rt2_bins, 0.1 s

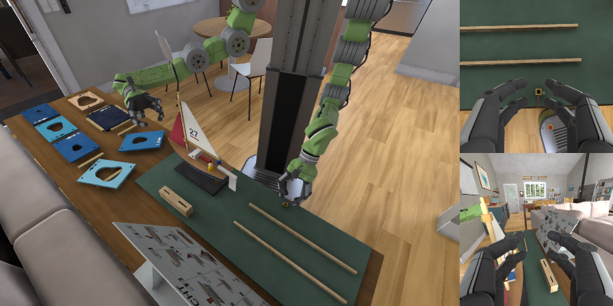R 537 -366 1027, 48 88 -7, 88 -48 -1, 36, tips 18 -26 146, 18 26 146, -18 26 147, -18 -25 147. L 503 145 804, 40 -12 -91, -31 -95 0, 26, tips 19 21 146, 18 -21 146, -18 -21 146, -18 21 146. Base. Camera 991 135 1452, -65 -30 -70, -41 91 -1

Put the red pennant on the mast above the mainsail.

0 128 128 128 128 128 128 183 128 128 128 128 128 128 128 128 128 128 128 128 128 127 124 128 128 128 202 128 128 128 128 128 128 128 128 128 128 128 128 128 128 128
